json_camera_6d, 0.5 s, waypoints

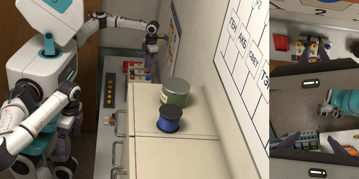R -246 211 1316, -9 80 59, 23 -56 80, 128. L 76 -131 2004, -9 81 59, 30 58 -76, 36. Base. Camera 1253, 9 -80 -59
{"right": {"position": [-0.246, 0.211, 1.316], "rotation": [-0.970, -0.205, 0.130, 0.225, -0.559, 0.798], "gripper": 0.128}, "left": {"position": [0.076, -0.131, 2.004], "rotation": [0.951, -0.106, 0.290, 0.296, 0.584, -0.756], "gripper": 0.036}, "base": [0.000, 0.000, 0.000]}

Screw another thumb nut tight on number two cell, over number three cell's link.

{"right": {"position": [-0.246, 0.211, 1.316], "rotation": [-0.970, -0.206, 0.130, 0.226, -0.559, 0.798], "gripper": 0.128}, "left": {"position": [0.045, -0.157, 1.997], "rotation": [0.872, -0.222, 0.436, 0.481, 0.550, -0.682], "gripper": 0.039}, "base": [0.000, 0.000, 0.000]}
